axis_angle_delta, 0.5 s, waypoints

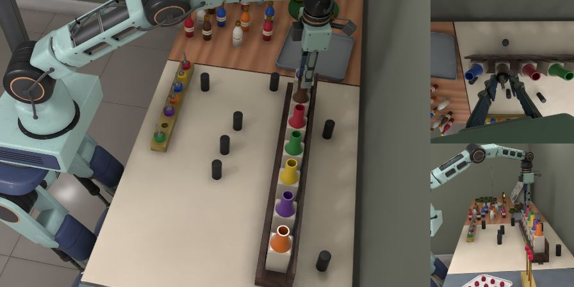R 634 254 986, 0 1 -100, 26 -96 -1, 29. Base. Camera 606 -750 1903, -13 62 -77, 98 20 0

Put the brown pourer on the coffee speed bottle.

position: 0.0 0.0 0.3; rotation: -0.10 0.93 -0.34 0.4; gripper: 0.1
base: 0.0 0.0 0.0
